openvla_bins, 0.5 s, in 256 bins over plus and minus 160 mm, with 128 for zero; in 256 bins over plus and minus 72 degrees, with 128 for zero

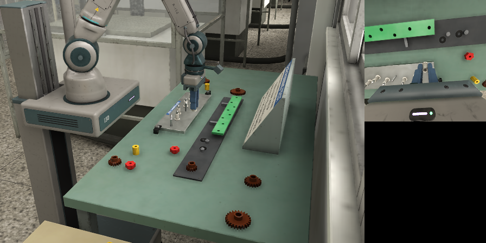R 43 -59 1342, 0 90 43, -33 40 -85, 13. Base. Camera 632, 0 -90 -43

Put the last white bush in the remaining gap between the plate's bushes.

112 90 208 128 128 128 0 128 128 128
